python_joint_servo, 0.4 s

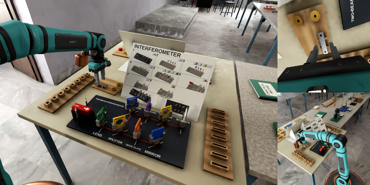R joints -16 8 101 0 71 -84, 704 179 60, 0 0 -100, -99 -16 0, 38. Base. Camera 200 -468 580, 64 47 -61, 61 -79 3
arm.servo_j([-0.272, 0.146, 1.755, -0.004, 1.240, -1.462])
arm.gripper.move(0.038)
base.move(0.000, 0.000, 0.000)

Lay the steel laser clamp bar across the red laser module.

arm.servo_j([-0.272, 0.151, 1.765, -0.003, 1.220, -1.463])
